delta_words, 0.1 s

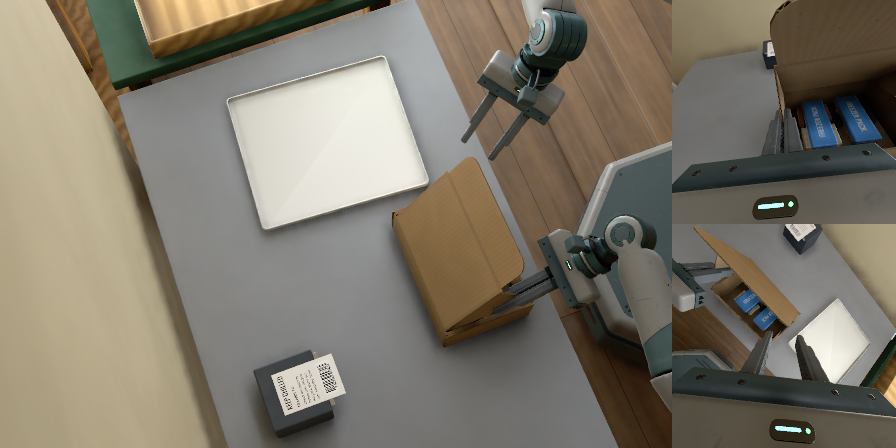R 185 1579 728, -38 88 -28, -83 -19 53, 44. L 220 1730 483, -78 56 -28, -34 0 94, 3. Base. Camera 1850, -4 94 35, 100 4 0

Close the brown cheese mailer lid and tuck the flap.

R left 2 up 21 near 8 tipaway 6 ccw 12 tipright 2 open 4 L down 2 tipright 1 open 1 B500500500
